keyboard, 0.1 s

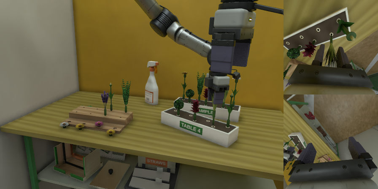R 187 67 464, 0 100 0, -63 0 -78, 94. L 305 276 868, 0 100 0, 22 0 -98, 35. Base. Camera 454, 0 28 96, 100 -1 0

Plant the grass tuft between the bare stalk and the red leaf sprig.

L> f3 s1 x3
